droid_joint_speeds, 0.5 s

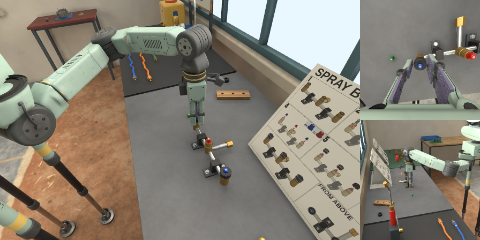R joints -53 101 78 104 76 98 -46, 706 -7 888, 0 0 -100, -14 -99 0, 34. Torso joints 577. Base. Camera 575 -465 1313, 12 73 -68, 97 -23 -8

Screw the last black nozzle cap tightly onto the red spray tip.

[0.00, 0.05, -0.04, -0.04, -0.05, 0.03, -0.07, 0.65, 0.000, 0.000, 0.000, 0.000]
